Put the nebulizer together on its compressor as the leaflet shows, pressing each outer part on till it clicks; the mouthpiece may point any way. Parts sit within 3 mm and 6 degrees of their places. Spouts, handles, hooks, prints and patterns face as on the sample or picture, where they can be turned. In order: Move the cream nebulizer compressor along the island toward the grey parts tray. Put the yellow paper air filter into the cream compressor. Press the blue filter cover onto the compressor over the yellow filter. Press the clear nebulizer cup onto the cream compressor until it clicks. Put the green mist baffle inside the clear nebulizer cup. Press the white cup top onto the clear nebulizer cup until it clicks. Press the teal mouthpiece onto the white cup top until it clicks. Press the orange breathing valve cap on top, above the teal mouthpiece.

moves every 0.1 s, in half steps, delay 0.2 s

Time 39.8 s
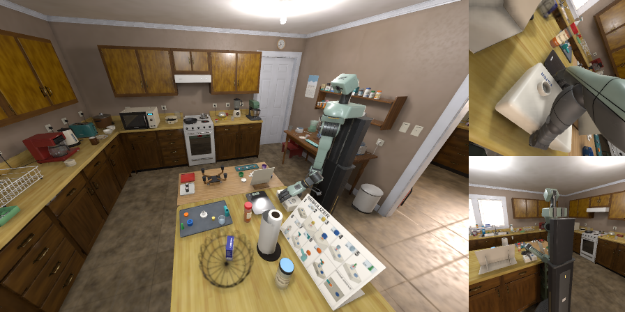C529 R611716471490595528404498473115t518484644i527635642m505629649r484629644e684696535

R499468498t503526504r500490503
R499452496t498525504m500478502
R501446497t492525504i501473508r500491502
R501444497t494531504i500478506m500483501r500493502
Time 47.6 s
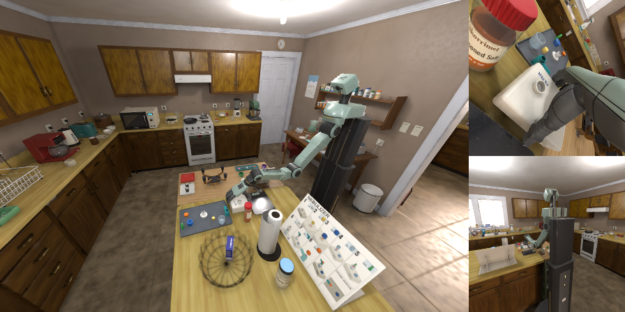C529 R511713467494595530407506463115t530481646i526637641m505633648r484631643e618669501

Rt494491493i501511491r500509494
Rt494497497i500504497m500503498r500504497
Rt498500500i500500501r500502499
Rt499501500i500498502m500499500
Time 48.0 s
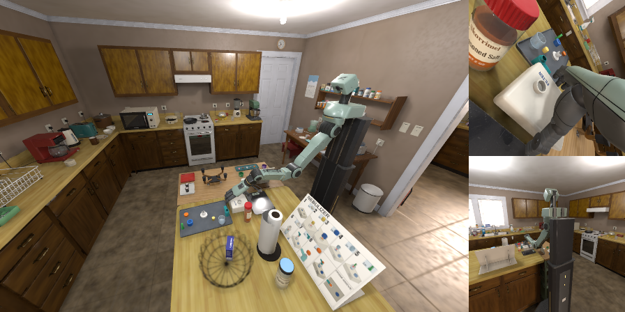C529 R511713467494595530407505463115t521470638i527653628m505642639r484642635e618670501

Ri500497503
hold
Ri500497503
hold
Ri500497503
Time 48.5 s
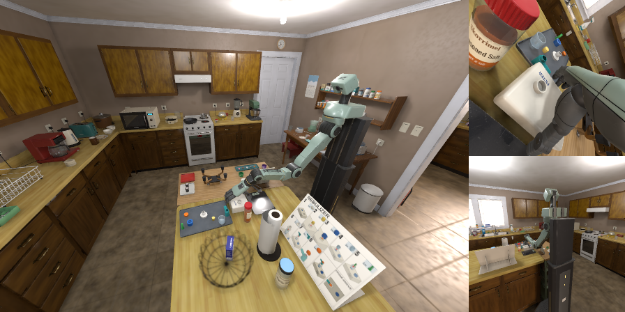C529 R511713467494595530407506463115t519471638i527650631m505642639r484643635e618670501

Ri500497502
Ri500497503
Ri500497502
Ri500497503
R498502501i500497502
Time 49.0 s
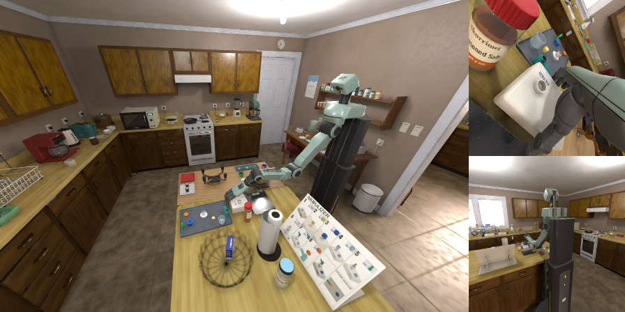C529 R511713467494595530407506463115t519471638i527646635m505642639r484643635e618670501

R497504499i500497502
Ri500498502
hold
hold
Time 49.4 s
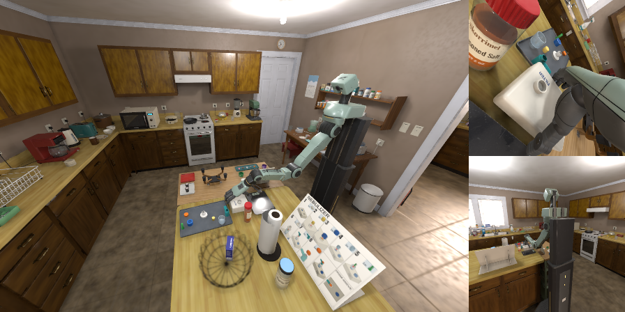C529 R511714467494595530407506463115t519471638i527642638m505642639r484643635e618669500

hold
R500488500
R500474500
R500452500
R500432500
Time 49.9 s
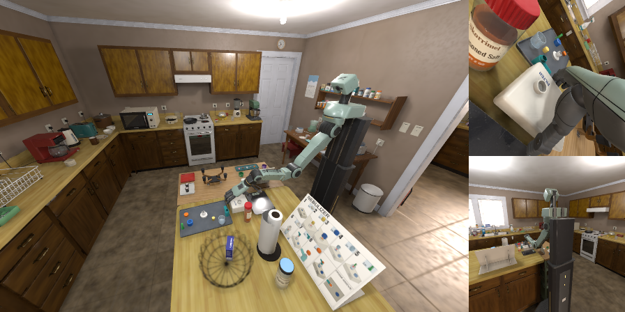C529 R511712467494595530407505463115t519471638i527641639m505642639r484643635e618669500

R496416499
R493408498
R486404496
R481406493
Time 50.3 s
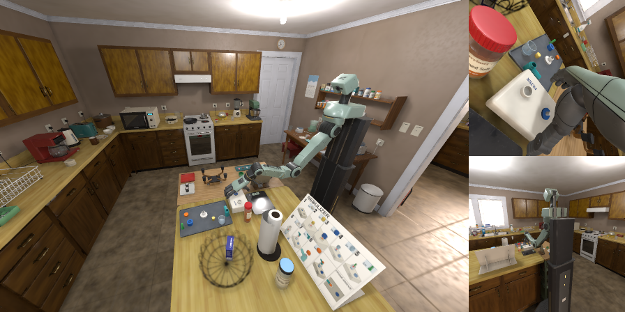C529 R510699467493595530407505463115t519471638i527641639m505642639r484643635e615667499

R476406491
R476408491
R476416491
R479428492
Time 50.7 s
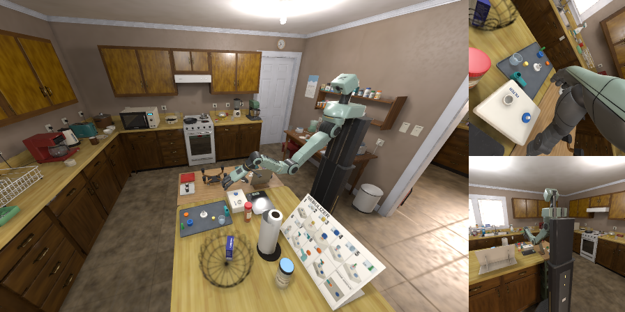C529 R506675465494595530407505463115t519471638i527641639m505642639r484643635e605653495

R484448495
R491470497
R497488499
R500496500
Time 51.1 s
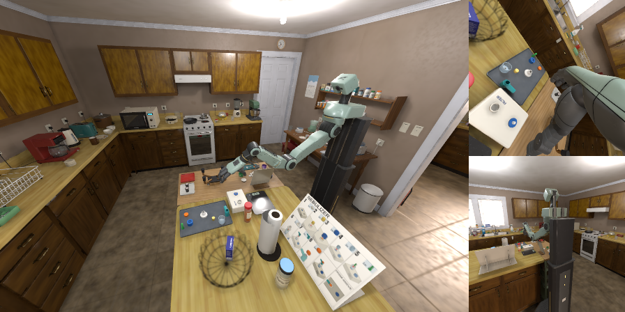C529 R502661464494595530407506463115t519471638i527641639m505642639r484643635e600645493

hold
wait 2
Rt500501502i499498502m500492502r500498501
Rt503506504i496493505m500458500r499479504
Rt500511508i494487508m501424478r500428492
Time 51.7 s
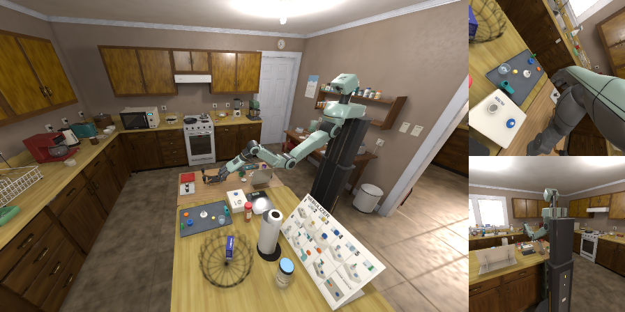C529 R501660464494595530407506463115t519471638i527641639m505642639r484643635e599644493

Rt500514508i494486507m502425455r502412461
Rt501511506m503454454r504433443
Rt500507503m502484473r503473453
Rm501497491
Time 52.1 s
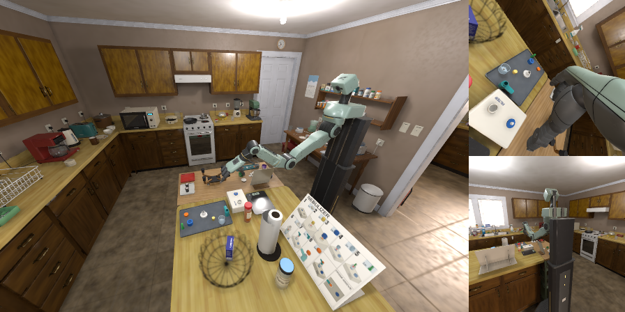C529 R501660464494595530407506463100t520480645i521631646m506569621r484575628e599644493

Rt499501500m500499495r500500493
Rm500499496
hold
hold
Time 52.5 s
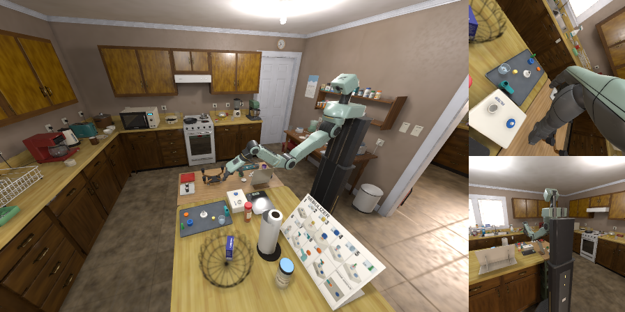C529 R501660464494595530407506463083t520487647i520626648m508553593r486548581e599644493

B500500498
B499500495
B498500491
B497500486
